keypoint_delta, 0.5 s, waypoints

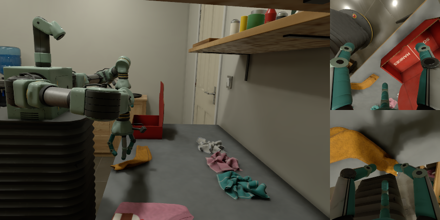R -165 379 899, 0 100 0, -66 0 -75, 46, tips 0 -31 146, 27 16 146, -27 16 147. L -247 244 1357, 0 100 0, 18 0 98, 142, tips 0 82 147, 71 -41 147, -71 -41 147. Base. Camera 443, 1 20 98, 100 -4 0

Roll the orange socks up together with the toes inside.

R494548489499499497503499505t500500500i500500500m500500500 L500500500 B500500500
